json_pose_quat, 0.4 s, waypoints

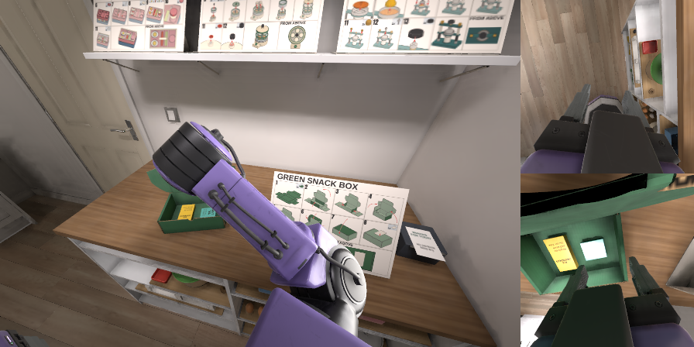R 534 -426 132, 1 -2 -100, -80 -60 0, 77. L 484 113 166, 34 0 -94, -1 -100 0, 60. Base. Head -59 36. Camera 96 -74 619, 42 -69 -59, -86 -52 0
{"right": {"position": [0.534, -0.426, 0.132], "rotation": [0.005, 0.894, -0.448, 0.009], "gripper": 0.077}, "left": {"position": [0.484, 0.113, 0.166], "rotation": [0.000, 0.985, -0.004, 0.174], "gripper": 0.060}, "base": [0.000, 0.000, 0.000], "head": [-1.028, 0.630]}

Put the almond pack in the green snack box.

{"right": {"position": [0.452, -0.491, 0.182], "rotation": [0.018, 0.880, -0.474, 0.019], "gripper": 0.068}, "left": {"position": [0.484, 0.112, 0.166]}}
